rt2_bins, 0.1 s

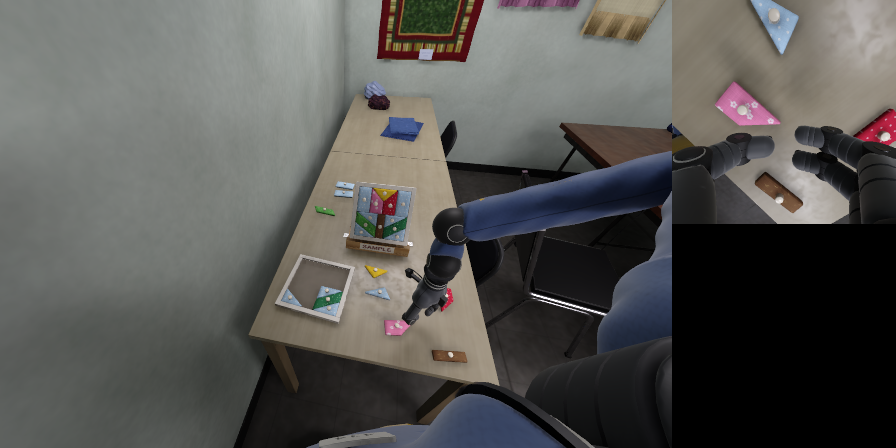R 414 -395 62, 0 0 -100, 33 -95 0, 20, tips 0 -22 159, 15 21 160, -15 20 160. Base. Head -17 43. Camera 131 -35 816, 69 -21 -69, -30 -96 -1

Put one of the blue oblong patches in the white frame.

0 128 128 128 128 128 128 222 128 128 128 128 128 128 128 128 128 140 130 139 128 128
